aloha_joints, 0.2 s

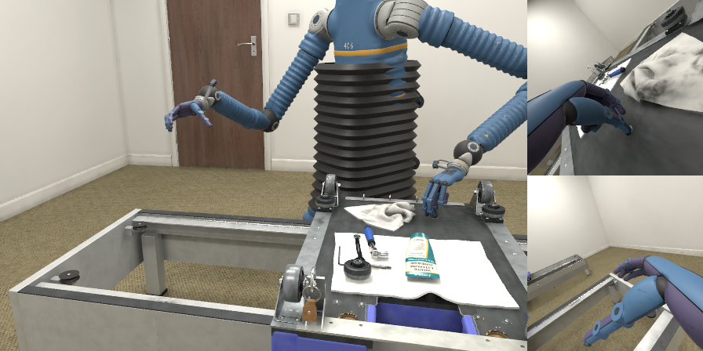R joints 35 17 -27 98 33 -42 63, 841 -1 278, 25 85 -47, 97 -24 9, 116, tips 15 -27 139, 23 111 142, 6 111 142, -11 111 137. L joints -54 41 25 117 -2 -12 54, 301 630 21, 32 5 -95, -93 -16 -32, 21, tips 15 -23 144, 24 -59 142, 6 -59 142, -9 -32 71. Torso joints 233. Camera 1417 1495 517, -49 -83 -27, -86 51 -2
[-0.938, 0.715, 0.429, 2.048, -0.036, -0.216, 0.935, 0.18, 0.015, -0.023, 0.144, 0.024, -0.059, 0.142, 0.006, -0.059, 0.142, -0.009, -0.032, 0.071, 0.605, 0.288, -0.465, 1.712, 0.575, -0.739, 1.097, 1.00, 0.015, -0.027, 0.139, 0.023, 0.111, 0.142, 0.006, 0.111, 0.142, -0.011, 0.111, 0.137, 0.233]

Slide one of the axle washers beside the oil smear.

[-0.905, 0.754, 0.419, 2.020, -0.021, -0.225, 0.948, 0.18, 0.015, -0.024, 0.144, 0.024, -0.059, 0.142, 0.006, -0.060, 0.142, -0.009, -0.032, 0.071, 0.607, 0.288, -0.464, 1.714, 0.575, -0.741, 1.098, 1.00, 0.015, -0.027, 0.139, 0.023, 0.111, 0.142, 0.006, 0.111, 0.142, -0.011, 0.111, 0.137, 0.232]
